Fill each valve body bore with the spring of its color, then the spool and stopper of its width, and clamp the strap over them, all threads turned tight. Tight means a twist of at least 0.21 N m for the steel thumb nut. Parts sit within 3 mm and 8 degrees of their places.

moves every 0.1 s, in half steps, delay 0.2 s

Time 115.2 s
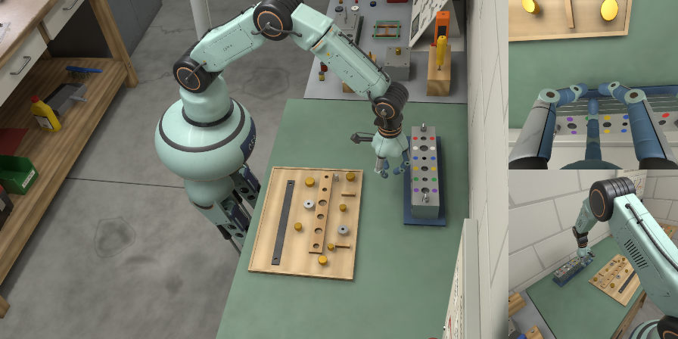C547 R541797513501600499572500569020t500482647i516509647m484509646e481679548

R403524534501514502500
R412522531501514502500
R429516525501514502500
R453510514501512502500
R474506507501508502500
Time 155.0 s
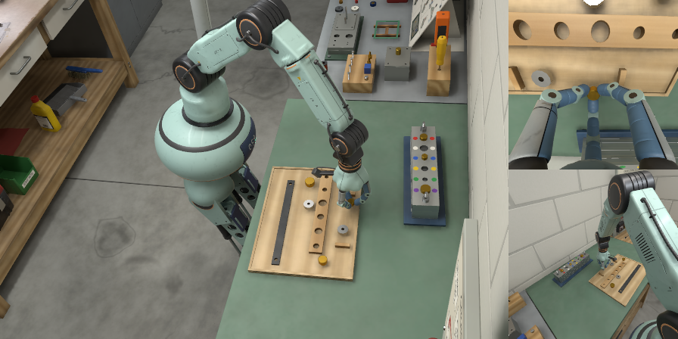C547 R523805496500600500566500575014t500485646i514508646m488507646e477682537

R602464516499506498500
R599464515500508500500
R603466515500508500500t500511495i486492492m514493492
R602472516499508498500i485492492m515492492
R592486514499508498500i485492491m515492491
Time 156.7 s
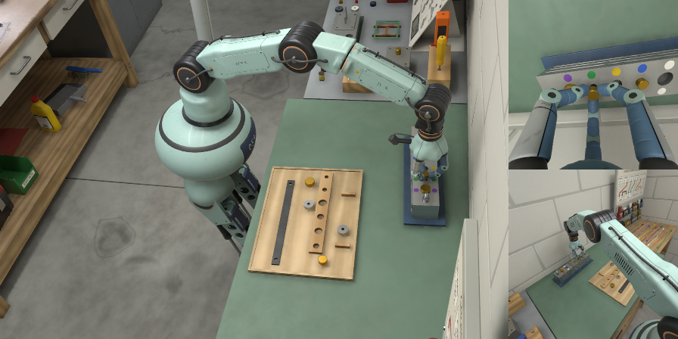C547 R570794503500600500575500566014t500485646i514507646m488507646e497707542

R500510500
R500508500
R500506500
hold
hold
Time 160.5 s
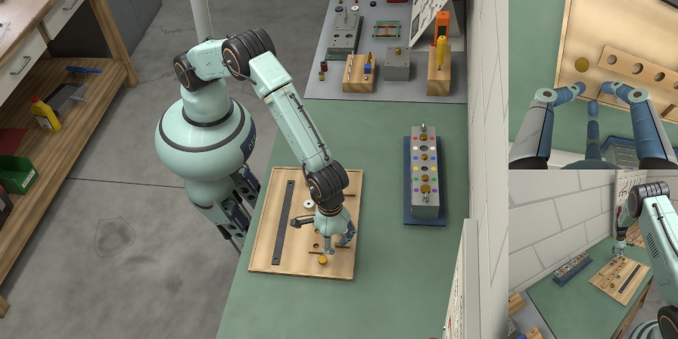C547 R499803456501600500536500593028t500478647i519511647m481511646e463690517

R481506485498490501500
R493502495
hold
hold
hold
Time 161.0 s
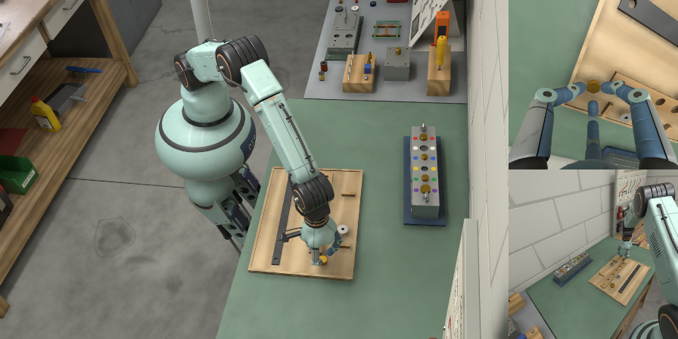C547 R494804452500600500529500596028t500478647i519511647m481511646e461690514

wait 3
R500506500t500497500i502501500m498502501
R500514500
R503524501m498501500
R503526501
R503522501
R500514500
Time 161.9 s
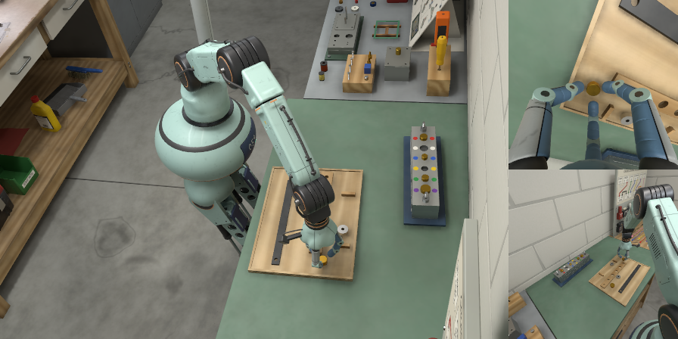C547 R494808452500600500529500596033t500475647i521512647m479512647e462693513

R500506500
R500502500
hold
hold
R500502500t500506500i495497500m504498500
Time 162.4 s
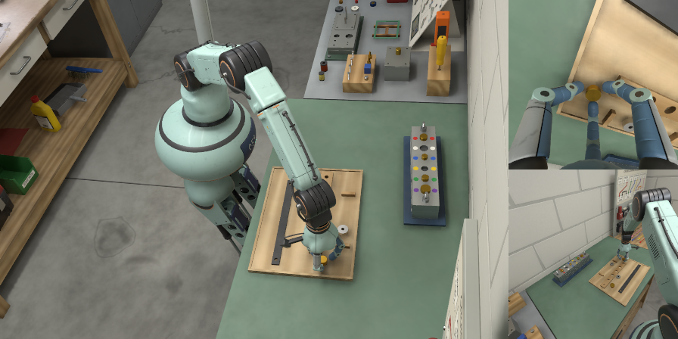C547 R494810452500600499529500596033t500475647i521512647m479512646e462694513

hold
R500502500t500506500i495497500m504498500
Rt500502499i498499499m501499499
Rt500505498i494496497m506497498
R501498502t500508497i490494495m510495496
R507488505t500508496i490494495m510494495
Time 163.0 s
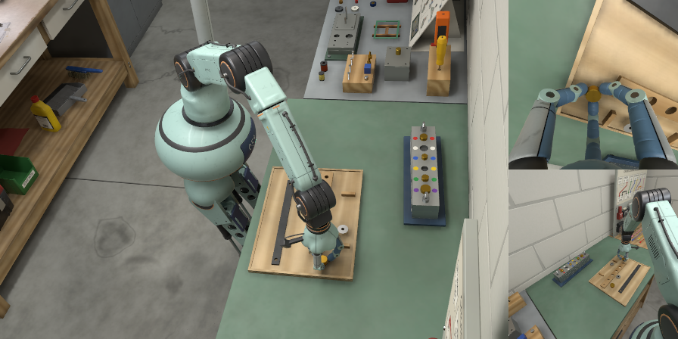C547 R494811452500600499529500596022t500482647i516509646m483510646e462694513

R517476514
R539470531500504500500t500507497i491495496m508495496
R562472548500506500500
R576474561500508500500t500508497i489494495m509494496
R578478565501508502500t500509496i488493494m511494495
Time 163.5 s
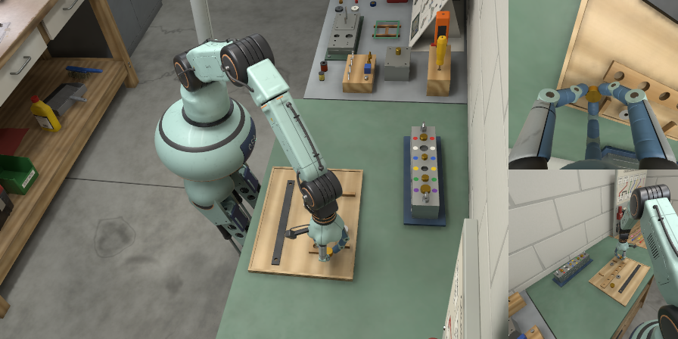C547 R503805459500600499531501595020t500483646i515509646m484509646e466690518

R579478562502510499500t500510496m512493494
R579478562502512499500
R577480563500512500500
R579480562500512500500t500509496i489494494m511494494
R579480562500512500500t500508496i490494495m510494495
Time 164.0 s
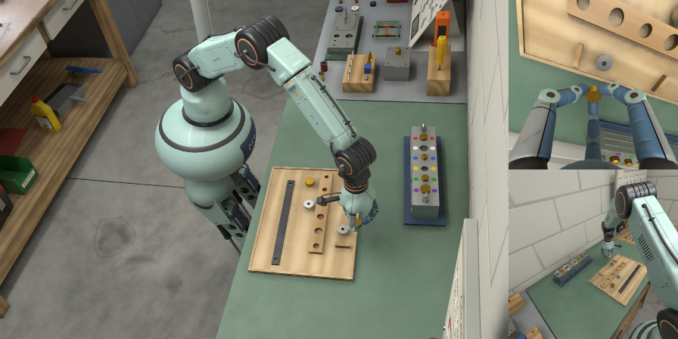C547 R524799476500600500541500591019t500483646i515509646m484509646e475688528

R579480562502512499500
R580480564502512499500i491495495m509494495
R579480562500512500500
R579480562500512500500i490494495m510494495
R579480562500512500500t500509496i489493494m511494494
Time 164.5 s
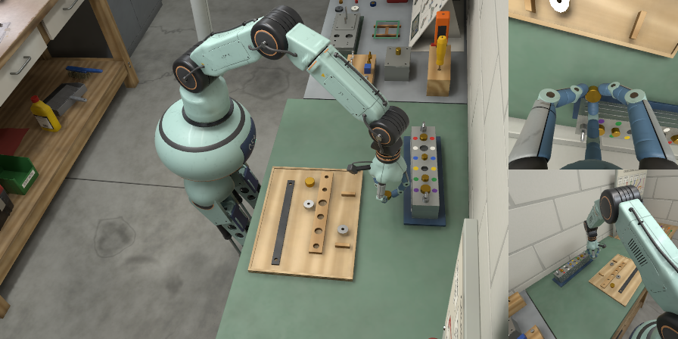C547 R546794493500600500551500586020t500483646i515509646m484509646e484690537

R578480560499512498500m512493494
R575484559499512498500i488493494
R568494554502510499500
R556510545502510499500
R535520527500508500500
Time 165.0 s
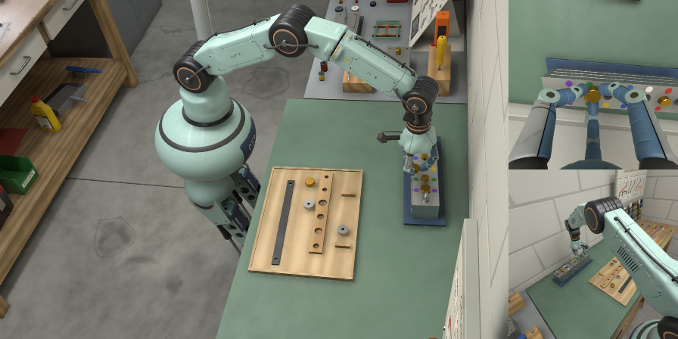C547 R567790509500600500560500580019t500483646i515509646m484509646e494698546

R516522512499508498500
R504514503
hold
R500500500
hold
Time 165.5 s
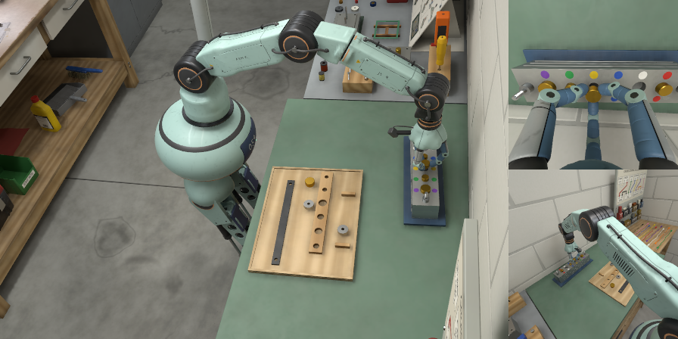C547 R571793513500600500564500577019t500483646i515509646m484509646e497702547

R500500500
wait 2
R498504501
R499510503
R499510503
R500508500
R500506500
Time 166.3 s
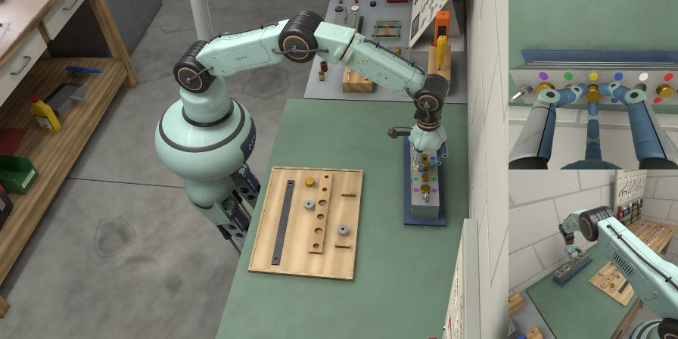C547 R571795513500600500564500577019t500483646i515509646m484509646e497702547

hold
R500502500
hold
hold
hold
Rt500505498i494497497m506496497
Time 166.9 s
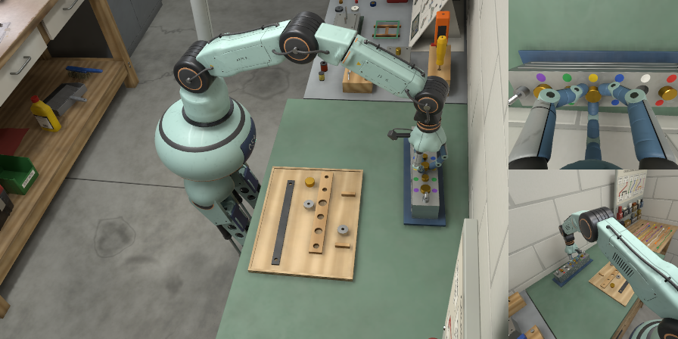C547 R571796513500600500564500577020t500483646i515509646m484509646e497703547

Rt500501500i499500500m501500500
Rt500498500i502501500m498501500
Rt500496500i503502500m497502500
Rt500496500i503502500m497502500
Rt500497500
Rt500498500i502501500
Rt500498500i502501500
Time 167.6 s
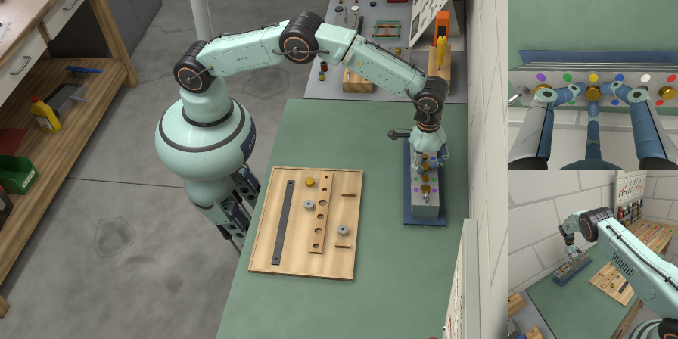C547 R571796513500600500564500577030t500477647i519511646m480512646e497703547

Rm499500500
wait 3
R498490501
R494472501
R471462502500498500500
R438464506500492500500
R410478510501486502500
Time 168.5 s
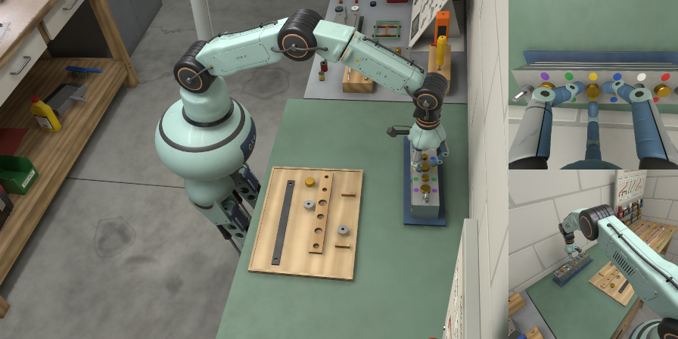C547 R569791513500600500564500577032t500476647i521512647m479512646e495698548

R397500510501480502500
R394516510501476502500
R395522511501474502500
R395524511501472502500
R393526512500470500500
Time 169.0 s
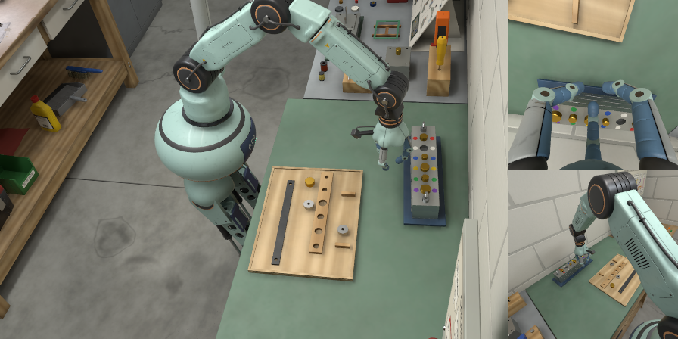C547 R542792516500600500548500588032t500476647i521512647m479512646e481677550

R393524512500470500500
R391524513501470502500
R393524512501470502500
R395524511501470502500
R401522510501472502500
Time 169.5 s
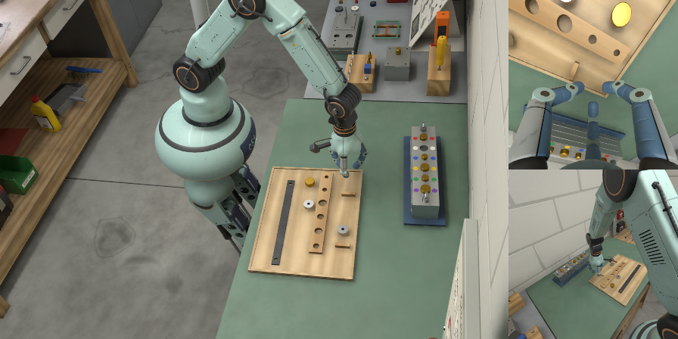C547 R513799520501600500522500598032t500476647i521512647m479512646e469667551

R408522511501474502500
R427518508501476502500
R453510505501478502500
R474506503500484500500
hold
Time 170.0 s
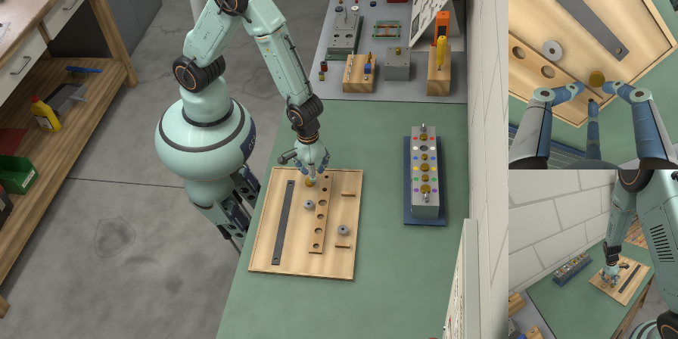C547 R491804522500600501498499600032t500476647i521512647m479512646e463664549

hold
R500500500
hold
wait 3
R500506500t500497500i503501500m497502500
R500516500
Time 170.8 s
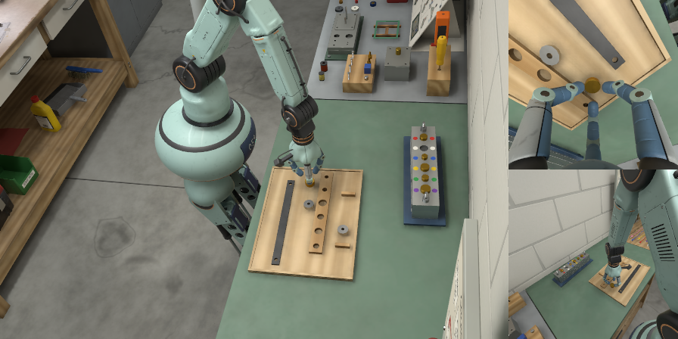C547 R490804522500600500495500600032t500476647i521512647m479512646e462664549

R502524499
R502526499i501501500
R500522500
R500514500498500501500
R500508500
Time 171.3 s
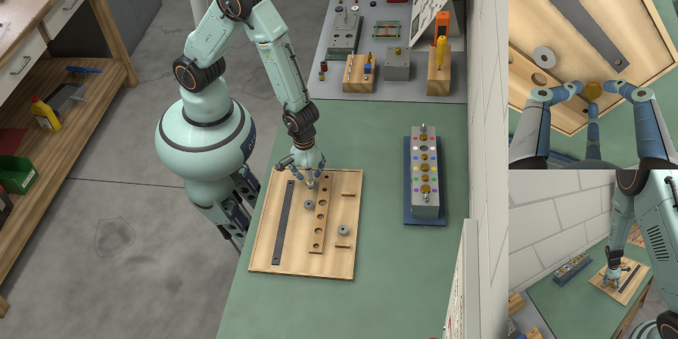C547 R490810522500600500495500600038t500473647i523513647m476514646e466667546

hold
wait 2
Rt500505500i496497500m504498500
R500502500
Rt500505500i496497500m504498500
Rt500503500i496498500m504498500
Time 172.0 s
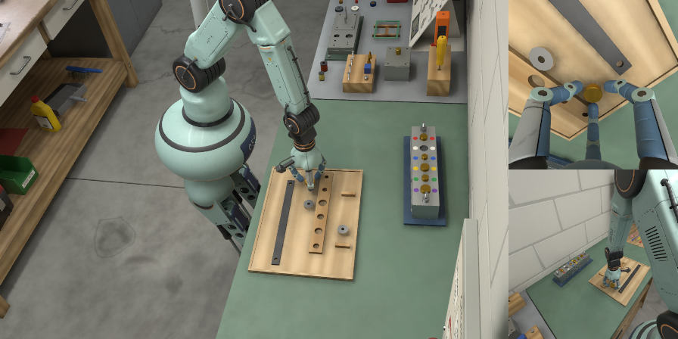C547 R490811522500600500495500600034t500476647i522512647m478513646e467668545

Rt500502499i497499499m502499499
R500498500t500507497i492496496m508495496
R507484501t500511495i486492493m513492493
R520466503500502500500t500512495i485491493m515491493
R551460506500508500500i486492493m515491493
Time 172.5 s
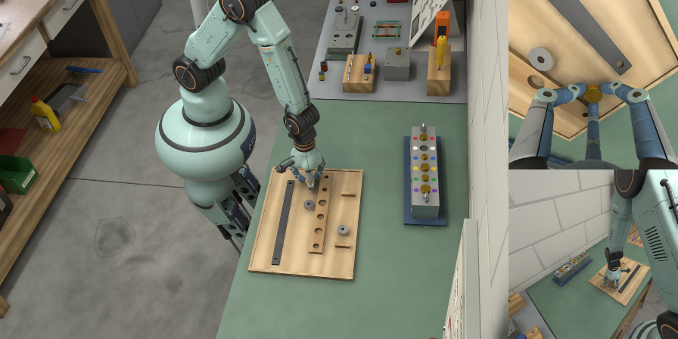C547 R490810522500600500495500600025t500480646i517510646m481511646e466667546

R585462511500514500500t500512495
R604468512500518500500m514492493
R610476514500522500500t500511495
R610480514500524500500
R610480514500526500500
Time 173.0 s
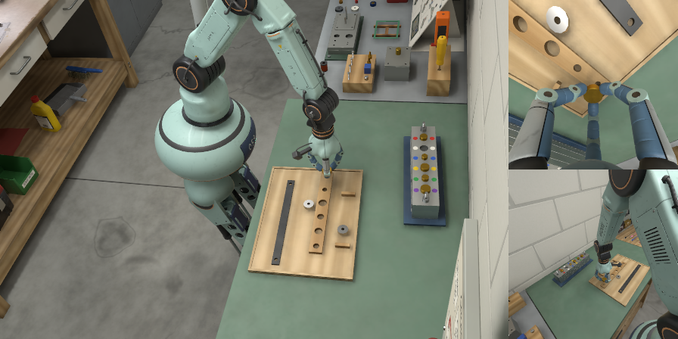C547 R510801524500600500506500600024t500481646i517510646m482511646e471667553

R610480514501526497500i488493494m513492494
R608480515501526497500
R608482515500526500500
R610484514500526500500
R610488514499526498500
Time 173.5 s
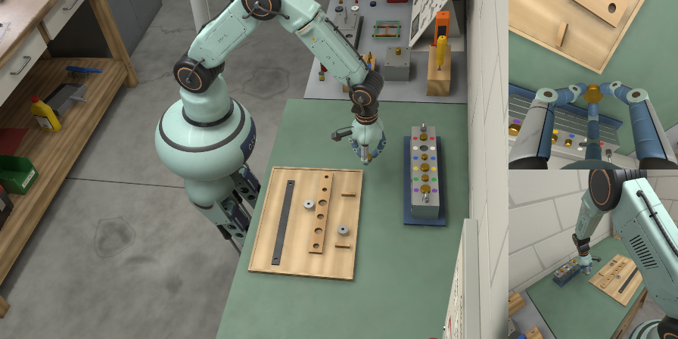C547 R539795528499600500530500595024t500481646i517510646m482511646e483676555

R610490514499526498500t500510496
R602496513499524498500
R588500512501522497500
R561504508501520497500
R537506505499516498500t500510496i489493494m512493494
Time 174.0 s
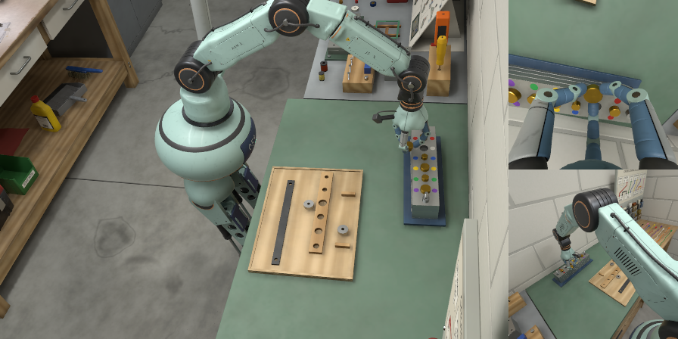C547 R568793532499600500552501586024t500480646i517509646m482511646e496694557

R519504501499510498500t500509496
Rm511493494
Ri490494495
hold
hold
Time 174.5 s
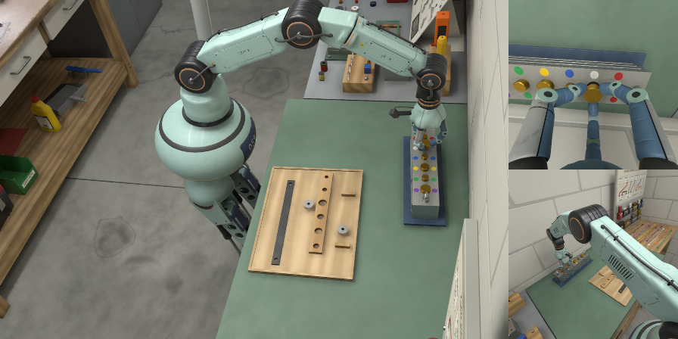C547 R575794533499600500560500580024t500480646i517509646m482510646e499699557

Ri489493494
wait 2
R498504501
R499508503
R499510503
R500510500t500510495m512492494
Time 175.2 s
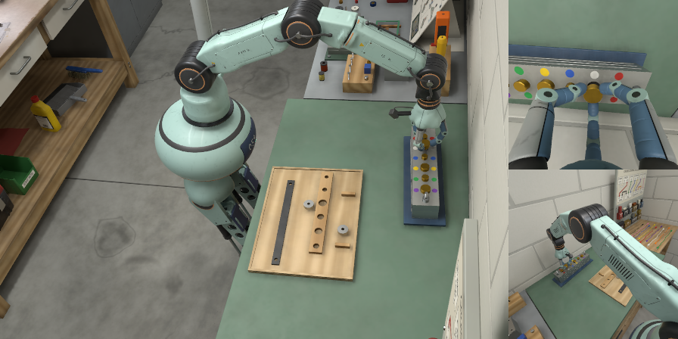C547 R575794533500600500560500580024t500480646i517509646m482510646e499699557

R500506500
R500504500
Rt500511495i487493493m513491493
Rt500512495i486492493m514491493
hold
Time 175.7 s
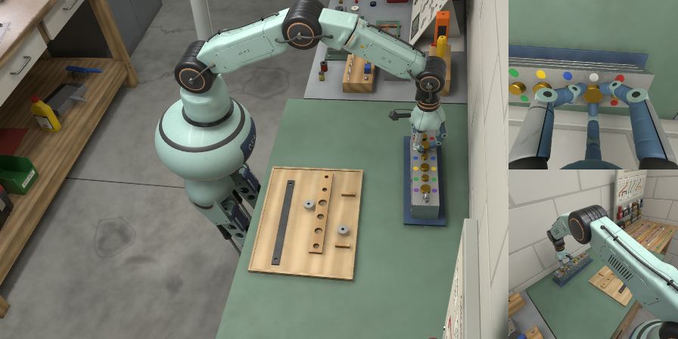C547 R575796533500600500560500580024t500480646i517509646m482510646e499699557

hold
R500500500t500506498i493496497m507495497
Rt500500499i499500500m501500500
Rt500498500i502501500m498501500
Rt500496500i503502500m497502500
hold
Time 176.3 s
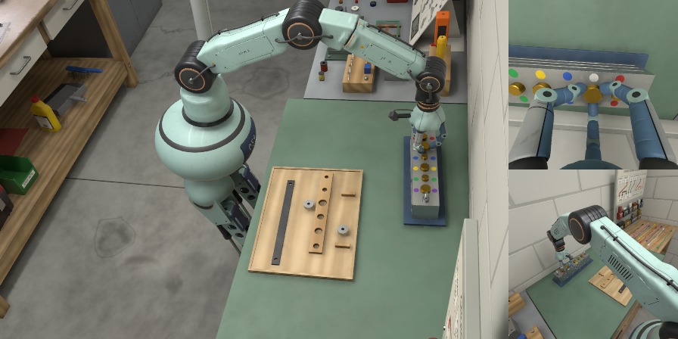C547 R575796533500600500560500580027t500478646i518510646m480511646e499699557

Ri503502500
Rt500498500i503502500m499501500
Rm499501500
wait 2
Rt500499500
Rm499500500
R497492499
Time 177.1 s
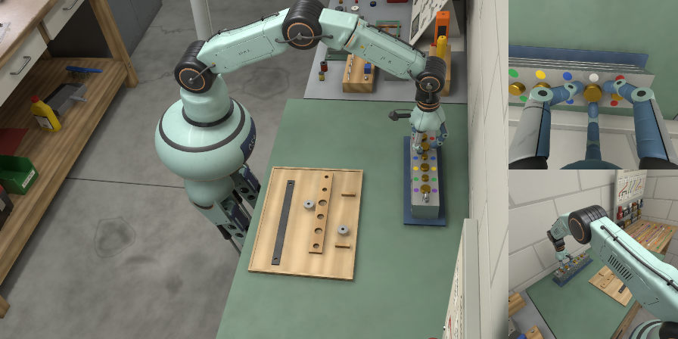C547 R575796533500600500560500580036t500474646i523513646m478513646e499699557

R494474497
R473462487
R441462475
R417474463498496501500
R405488458496494502500
R402500457497492504500
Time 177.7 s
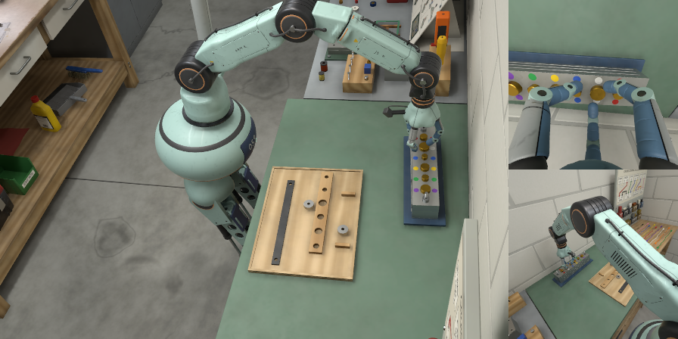C547 R566789529500600500560500580037t500473646i523513646m477513646e492687555

R403508459496490505500
R403512459496488505500
R400516458494488506500
R403518459494486506500
R406520460493486504500
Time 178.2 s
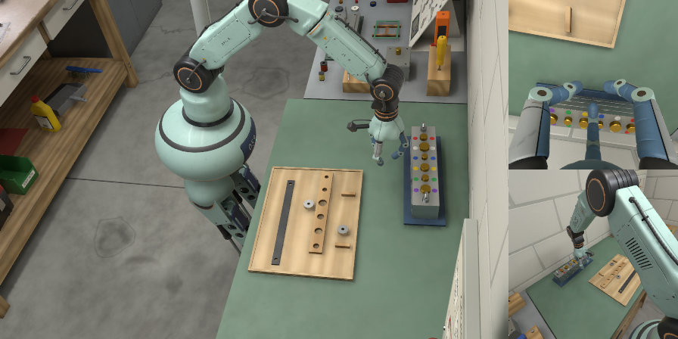C547 R540791518498600496552504585037t500473646i523513646m477513646e479675552

R406520460493486504500
R405520458493486504500
R402522457493486504500
R403522459493486504500
R404522461493486504500
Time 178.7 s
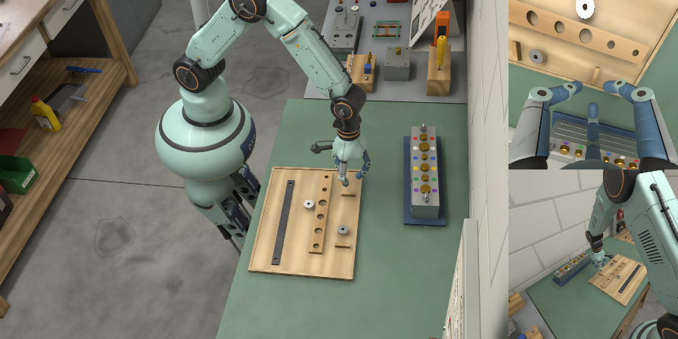C547 R513796507496599489540511591037t500473646i523513646m477513646e469669547

R403522459493488504500
R405522458493488504500
R405522458493488504500
R409520463493488504500
R418518467494488501500
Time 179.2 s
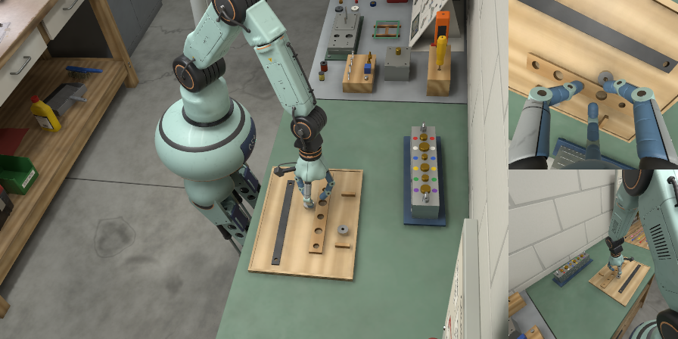C547 R487802495495598483528518594037t500473646i523513646m477513646e460667540

R436514473494490501500
R458508482495492503500
R478504489496494502500
R491502496
hold
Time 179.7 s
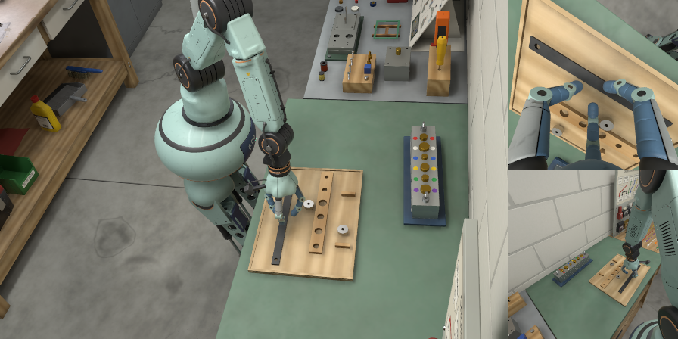C547 R469806488496597477519523595037t500473646i523513646m477513646e455667535

hold
hold
Rt500497501i503502501m498502501
Rt500484505i514509505m486508505
Rt500469505i531518505m470518505
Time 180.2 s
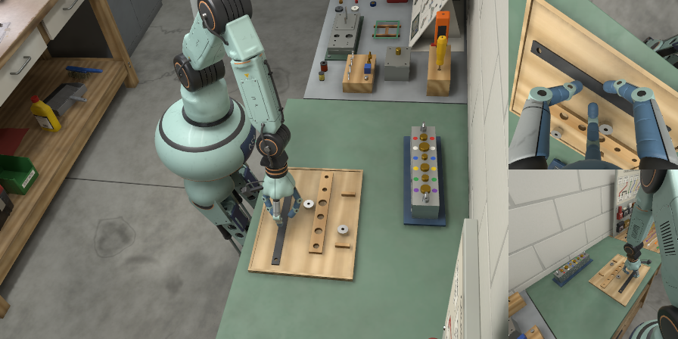C547 R469806488496597477518523595038t500473646i523513646m476513646e455667535

Rt500456500i540523500m463521500
Rt500464496i534519495m466520495
Rt500478496
Rt500489497m490506497
Ri503502499
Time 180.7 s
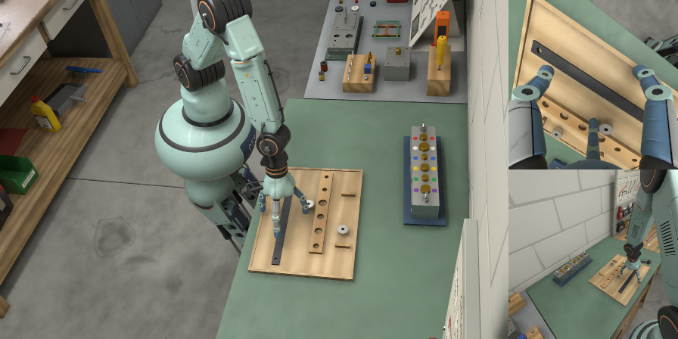C547 R469806488495597477518524595141t500422648i568539648m432539648e455667535

hold
Rt500500499
Rt500499499i498499500m501500500
Rt500512504i491495503m509495503
Ri491495503
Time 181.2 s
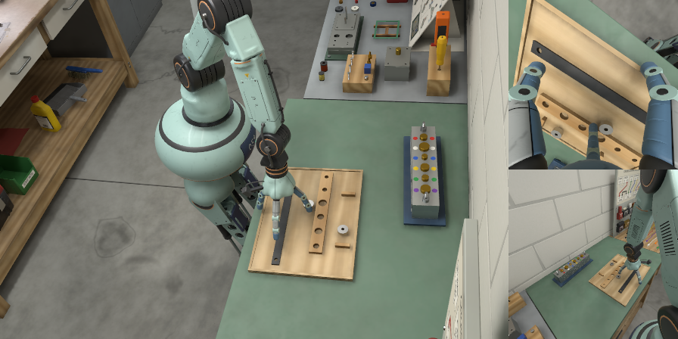C547 R469806488495597477518523595142t500417646i570541647m429541647e455667535

Rt500513504i491495503m509495503
Rt500513503i491495502m509495502
Rt500513503i491495502m509495502
Rt500511502i491495502m509495502
Rt500508501i491495501m509495501
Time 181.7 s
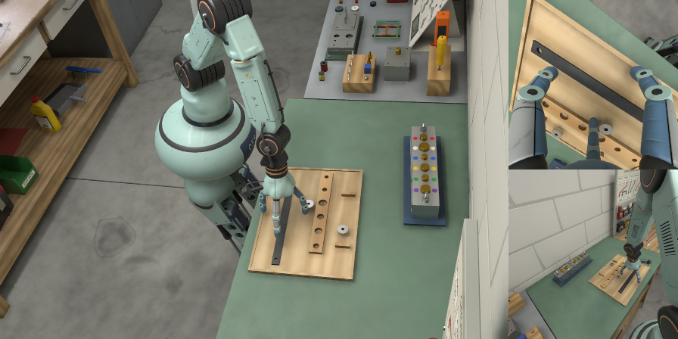C547 R469806488495597477518523595113t500438652i557533651m443533651e455667535

Rt500505500i491495501m509495501
Rt500504500i491495501m509495501
Rt500504499i491495500m509495500
Rt500504500i493496500m507496500
Rt500505499i495497499m505497499
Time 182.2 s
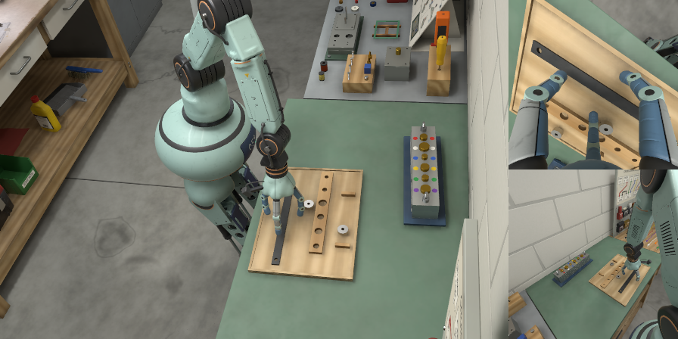C547 R469806488495597477518523595086t500448653i543525652m456525652e455667535

R500504500t500498494i513508495m487507495
R500512500t500499494i511507495m488506495
R500520500t500502496i506503496m494503496
R500528500t500508497i496497498m504498498
R498528501500498500500t500512492i492495499m508496499
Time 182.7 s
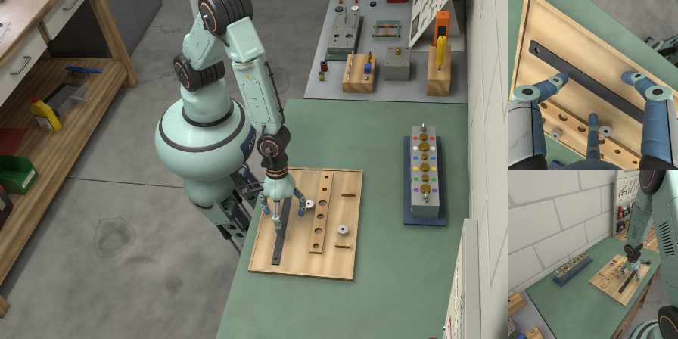C547 R469809488496597477518524595093t500451647i549529648m451528648e456669533

R498524501t500512489i490494499m510494499
R498526496t500512488i488495496m512496497
R500526491t500509493i487497495m515498497
R501524486t500506497i481495489m516500498
R501520486i483496491m525495491
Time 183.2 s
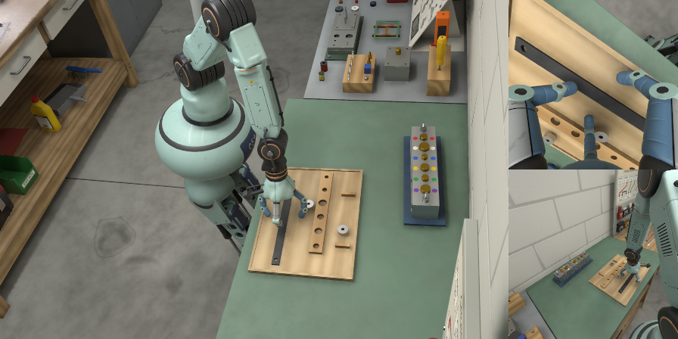C547 R468812490497597478518522596070t500469633i541518641m451519641e457671531

R500516487t500499504i496500501m515500501
Rt500496505i497499502m515499500
Rt500502499i492496497m512497498
R500506496t500506495i491494494m513496495
Rt500508493i489494491m512495491
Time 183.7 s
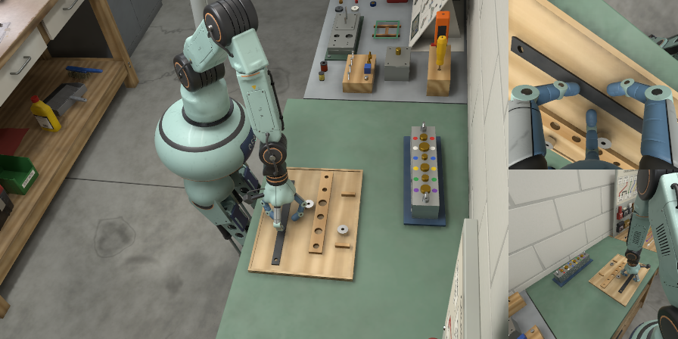C547 R468815488497597477518523596042t500470636i524514634m474513635e457672529

R501500497t500509495i492495495m509496494
R500500500498500501500t500510496i491495496m510495495
Ri490495496
Rt500504499
hold
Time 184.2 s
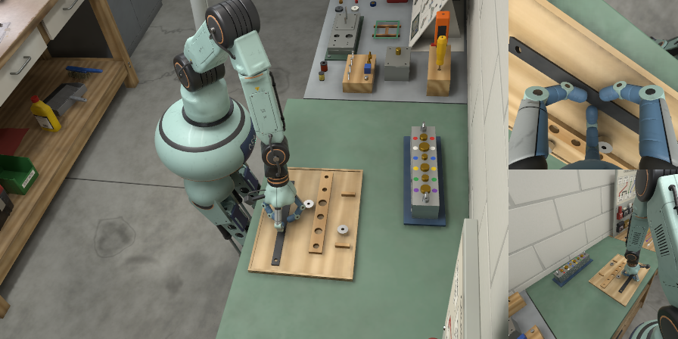C547 R468815488496597477518524595020t500484628i517507630m482507630e458673529

Rt500500501
hold
hold
hold
hold
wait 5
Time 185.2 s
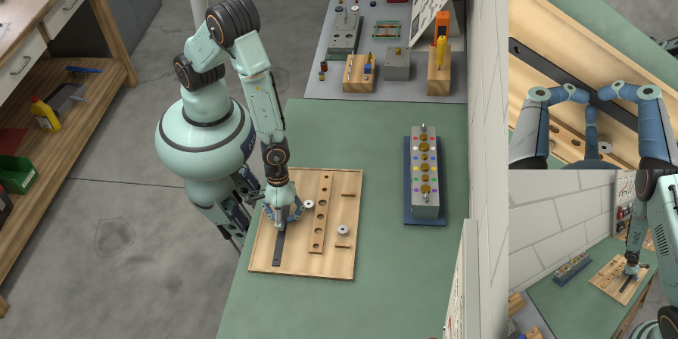C547 R468815488496597477518524595019t500485629i517506630m482506631e458673529

hold
hold
hold
hold
hold
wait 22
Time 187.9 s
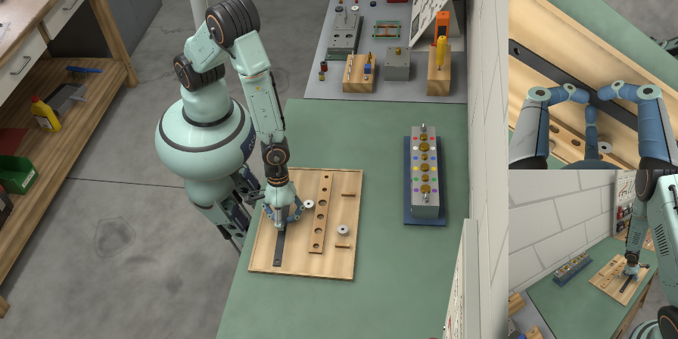C547 R468815488496597477518524595019t500485629i517506630m482506631e458673529

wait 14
R500498500
R500494500
R503490501
R506484503m510498494
R524478507
R549476515
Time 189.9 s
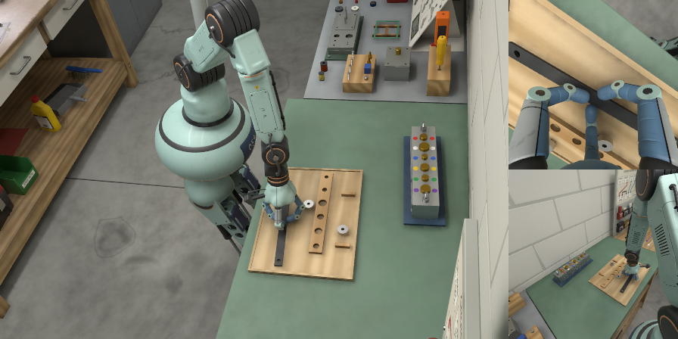C547 R469814488496597476518524595019t500485629i517506630m482507631e458672531

R570476519
R581474524
R584472525501500502500
R586472524
R588472525502498499500
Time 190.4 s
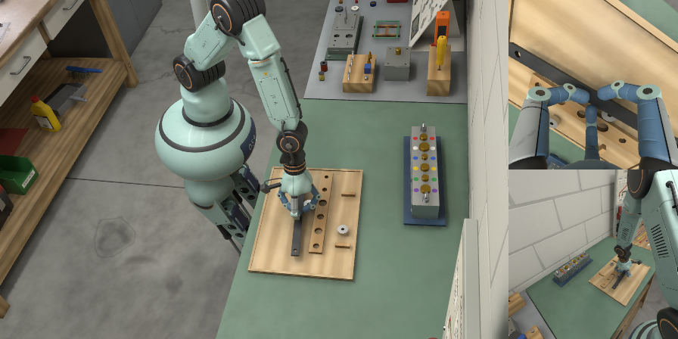C547 R485808492495597476518524595019t500485629i517506630m482507631e464670539

R586472524
R586472524500498500500
R586472524501498502500
R588472525
R588472525
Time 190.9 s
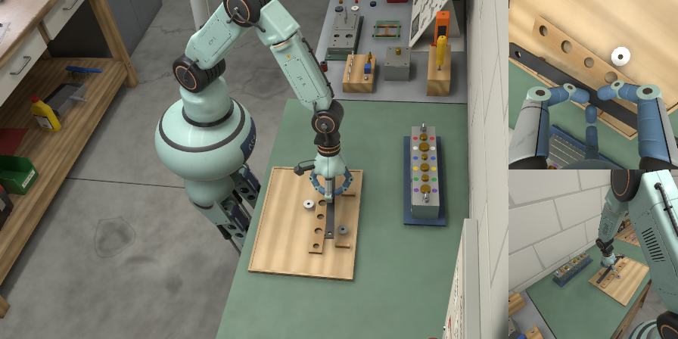C547 R509800499495597477516524596019t500485629i517505630m482507631e472671547

R588472523
R585474522500498500500
R586478524
R588480525503498501500
R591482526
